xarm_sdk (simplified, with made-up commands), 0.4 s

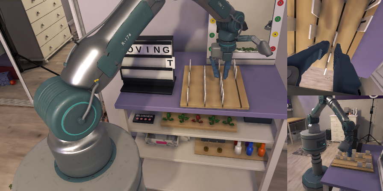R 694 -130 75, 7 3 -100, 45 -89 0, 18. Camera -179 -437 638, 60 54 -58, 61 -79 -11
arm.set_servo_cartesian([694.1, -130.1, 74.9, 180.0, -4.2, 26.8])
arm.set_gripper_position(170)

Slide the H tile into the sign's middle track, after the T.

arm.set_servo_cartesian([691.8, -126.8, 45.7, 180.4, -4.7, 26.3])
